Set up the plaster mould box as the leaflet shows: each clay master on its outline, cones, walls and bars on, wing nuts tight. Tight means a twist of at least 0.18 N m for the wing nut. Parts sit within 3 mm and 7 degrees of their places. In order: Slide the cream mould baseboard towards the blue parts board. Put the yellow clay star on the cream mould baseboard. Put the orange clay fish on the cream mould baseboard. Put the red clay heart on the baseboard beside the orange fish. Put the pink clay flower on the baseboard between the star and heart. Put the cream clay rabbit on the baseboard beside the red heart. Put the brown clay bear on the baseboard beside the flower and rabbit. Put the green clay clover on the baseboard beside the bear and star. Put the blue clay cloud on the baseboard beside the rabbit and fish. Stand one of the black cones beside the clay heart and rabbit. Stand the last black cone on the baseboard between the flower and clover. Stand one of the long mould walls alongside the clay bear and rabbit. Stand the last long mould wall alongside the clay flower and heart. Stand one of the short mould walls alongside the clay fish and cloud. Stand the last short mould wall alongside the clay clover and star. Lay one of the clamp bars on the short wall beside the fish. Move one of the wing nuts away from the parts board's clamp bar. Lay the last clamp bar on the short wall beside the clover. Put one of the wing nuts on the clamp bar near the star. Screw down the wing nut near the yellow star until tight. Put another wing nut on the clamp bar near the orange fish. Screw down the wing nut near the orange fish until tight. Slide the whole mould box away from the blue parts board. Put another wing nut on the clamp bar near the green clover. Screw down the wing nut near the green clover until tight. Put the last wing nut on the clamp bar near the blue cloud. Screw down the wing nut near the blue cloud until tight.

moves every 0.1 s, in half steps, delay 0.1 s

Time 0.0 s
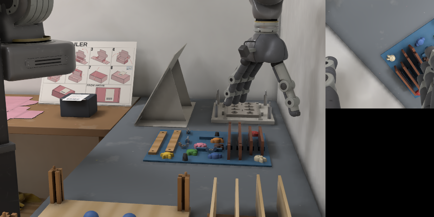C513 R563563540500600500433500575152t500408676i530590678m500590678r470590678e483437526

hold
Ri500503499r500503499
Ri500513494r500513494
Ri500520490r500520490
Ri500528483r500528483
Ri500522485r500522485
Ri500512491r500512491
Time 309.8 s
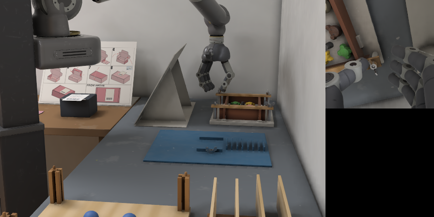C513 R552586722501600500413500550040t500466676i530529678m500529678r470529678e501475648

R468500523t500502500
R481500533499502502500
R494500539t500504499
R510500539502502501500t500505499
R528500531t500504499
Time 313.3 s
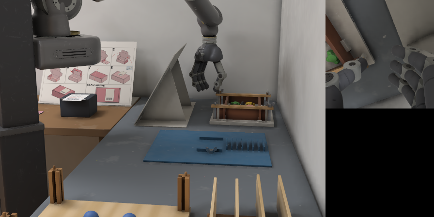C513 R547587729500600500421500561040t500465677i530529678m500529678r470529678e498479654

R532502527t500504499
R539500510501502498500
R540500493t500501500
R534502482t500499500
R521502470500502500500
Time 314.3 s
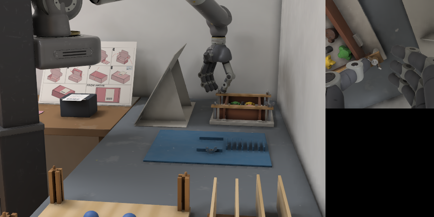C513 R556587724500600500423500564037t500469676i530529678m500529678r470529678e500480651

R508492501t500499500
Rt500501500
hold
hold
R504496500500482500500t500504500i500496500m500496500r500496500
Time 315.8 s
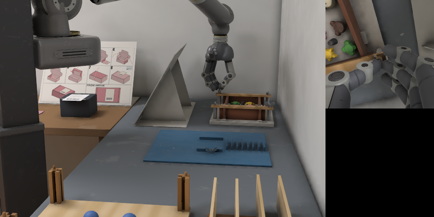C513 R558586724500600500413500550001t500489673i530515677m500514677r470515677e501482651

R500508500500506500500t500492503
R498508499500544500500t500491503e491496511
R498504499500586500500m500501500e475486528
R500498500500602500500t500496501e468484534
R500498500500602500500
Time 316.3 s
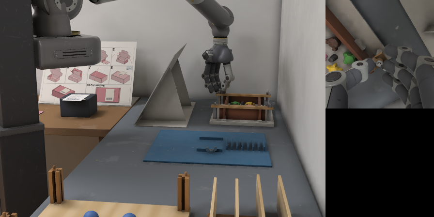C513 R558588724500600500443500582014t500479677i530516678m500516678r470516678e498482654

R503498499500602500500t500499500
R501500498500602500500t500501500
R500500500500602500500
R500498500500600500500t500502500
R500500500500600500500t500503499
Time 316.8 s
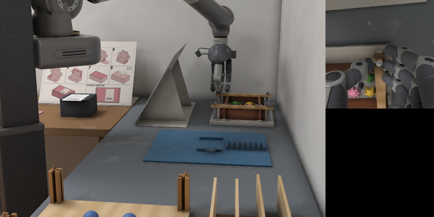C513 R558588724500600500546500589016t500478677i530516678m500517678r470516678e493481660

R500500500501600498500t500503499
R500500500501602498500t500504499m500499499
R500498500500602500500t500504499
R501500498500600500500
R503500499500600500500
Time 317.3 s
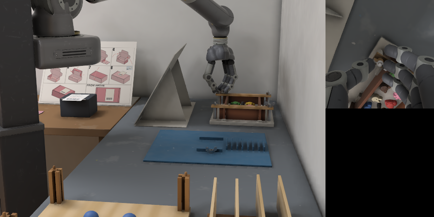C513 R558588724500600500599500512014t500480677i530516678m500517678r470516678e490480663

R500498500500590500500t500503499
R501500498500566500500t500504498
R501500498500548500500
R501498498500544500500
R501498498500542500500
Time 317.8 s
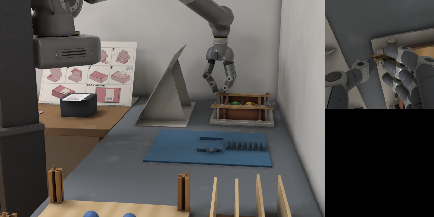C513 R558588724500600500589500455014t500480676i530516678m500518678r470516678e488481665

R501498498500542500500m500498500
R501498498500542500500
R500500500500542500500
R501500498500542500500t500504498
R501498498500544500500t500505498m500497499
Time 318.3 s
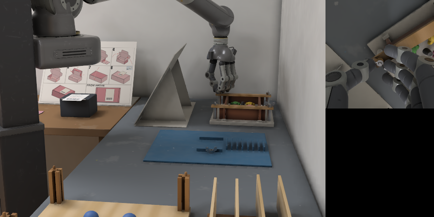C513 R558588724500600500561500421014t500480676i530516678m500518678r470516678e487482666

R501500498500544500500
R501500498500542500500
R501498498500534500500
R501498498500518500500t500506498
Rm500496499
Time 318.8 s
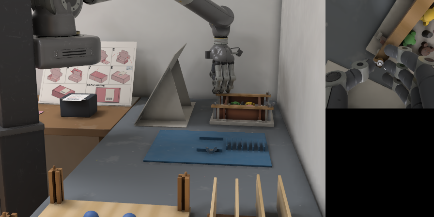C513 R558588724500600500532500405015t500480676i530516678m500518678r470516678e486482667

hold
Rt500507498
R501500498500496500500
R501500498500484500500
R501496498500468500500t500507498m500495499
R501492498500448500500
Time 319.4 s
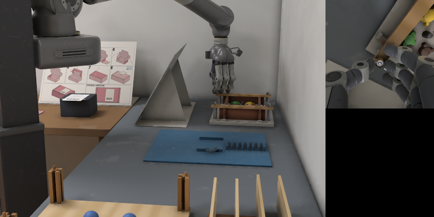C513 R558588724500600500538500407014t500480676i530516678m500517678r470516678e486482667

R501482498500440500500t500506498m500496498
R500470500502450501500
R499470497502478501500t500501500m500501500
R496482490500516500500t500496501m500503501
R496494483498548499500
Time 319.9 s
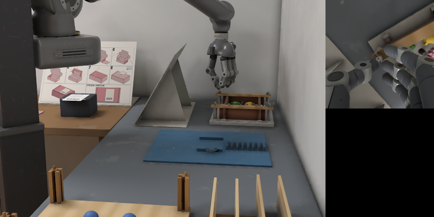C513 R558582723500600500570500429004t500486674i530516678m500514677r470516678e486476665

R496496479500566500500t500496501m500503501
R497496477500564500500t500497501
R498494484500546500500
R497498492500526500500
hold
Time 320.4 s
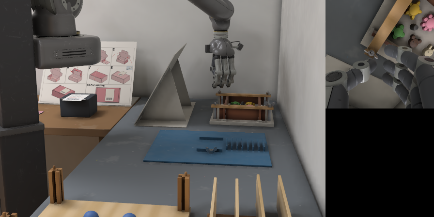C513 R557581718500600500527500404012t500482676i530516678m500517678r470516678e483471666

hold
hold
Rt500497501i500505501m500503501r500505501
Rt500481506i500522506m500519505r500523507
Rt500460507i500569501m500545506r500566502
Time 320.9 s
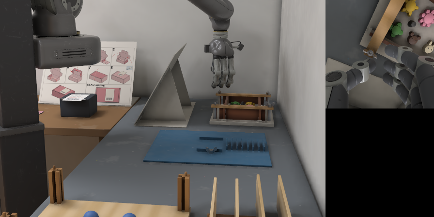C513 R557581718500600500525500403021t500477677i530523680m500522680r470523680e483471666

Rt500439502i500593484m500560501r500592485
Rt500441495i500580475m500555495r500575478
Rr500547476
Rt500480494i500520485r500519486
Rt500491497r500512490
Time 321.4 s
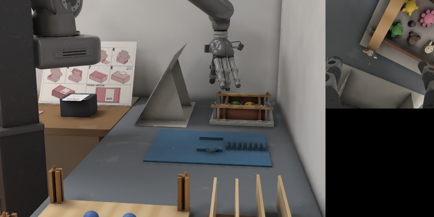C513 R557581718500600500525500403151t500413678i530619662m500588679r470615665e483471666

Rm500502499
R499500493500502500500t500505499m500493500
R496500483500506500500t500512500m500489500r500502498
R494498467500512500500m500489499
R491498449499518502500t500509499m500490499
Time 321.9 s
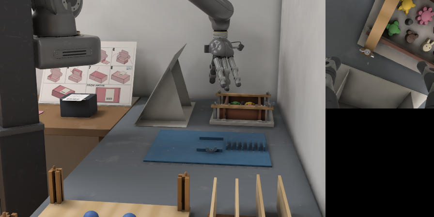C513 R556581714500600500520500402138t500418677i530624657m500579679r470624657e482468665

R490498431500524500500t500507499m500490499
R488500417500530500500t500507499m500488500
R484500409500532500500t500506499m500488500
R484502404498534499500t500507499m500487500
R485502402497536501500t500507500m500488500
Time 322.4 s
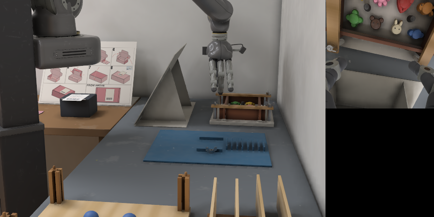C513 R553581691501600500492500400111t500428676i530624657m500562678r470625657e479453660

R484504400499536502500t500508500m500488500
R484506400499536502500t500509500m500488499
R484506400497536501500t500510500m500488494
R483508402498534499500t500510500m500488489
R486508401500534500500t500510500m500487484
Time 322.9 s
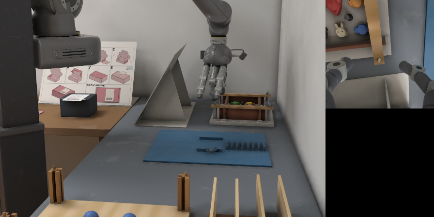C513 R548583663500600500458500409079t500439676i530624657m500542672r470625657e479444653

R486508401499536502500t500510500m500488488
R485510402499536502500t500510499m500490493
R483514402498534499500t500512493m500497498
R483516402498534499500t500512488m500497500
R485518402499534502500t500512484m500499500
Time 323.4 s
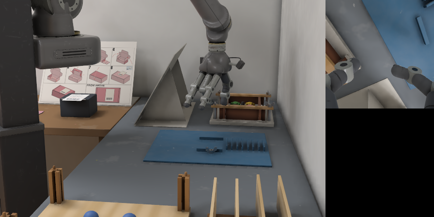C513 R544586638500600500432500426052t500454673i530624657m500530660r470625657e482440646

R485520402499534502500t500512488
R485522402500534500500t500509493
R482522403500534500500t500499504i500498502m500496499r500498502
R483522402498536499500t500493505i500501500m500499499r500500501
R485522402498536499500t500499499
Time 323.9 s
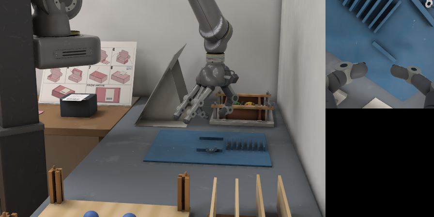C513 R540593608500600500410500456039t500464662i530624657m500527660r470624657e491441633

R486522405500534500500t500503496i500501500m500501500
R484522409500532500500
R486520416500530500500
R490516426500526500500t500503499r500502498
R491512440498520499500
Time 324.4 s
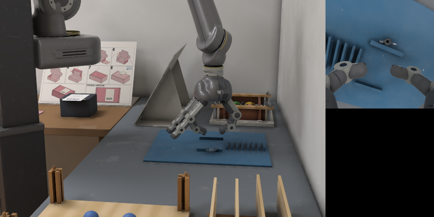C513 R536598586500600501401500483038t500467658i530624658m500528660r470623659e499444622

R493510460497514501500t500502500
R494506478499508502500e507504483
R499502491500504500500e502498486
Re499498497
hold
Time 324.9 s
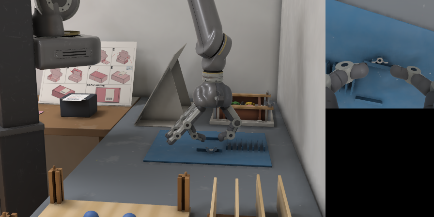C513 R535600577500600500400500493035t500469658i530623658m500528660r470623659e502445616

R499500502
hold
hold
R499512502
R498524504500498500500
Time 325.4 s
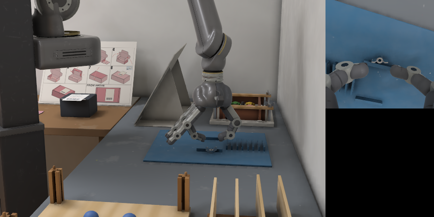C513 R535601578500600500400500493035t500469658i530623658m500528660r470623659e502446616

R499528502
R499524502
R499514502
hold
hold
